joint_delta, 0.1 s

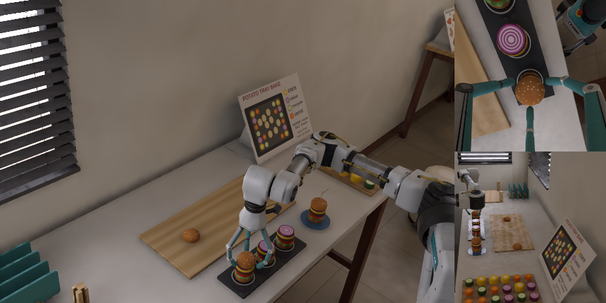R joints 94 32 -81 113 91 -99 -23, 552 -49 86, 0 0 -100, -25 97 0, 67, tips 0 -40 199, 35 20 199, -34 19 199. Torso joints 267. Base. Camera 425 960 1113, 18 -82 -54, -96 -27 9

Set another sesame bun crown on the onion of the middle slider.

R518501515491523482493501t500501500i500500500m500500500 B500500500
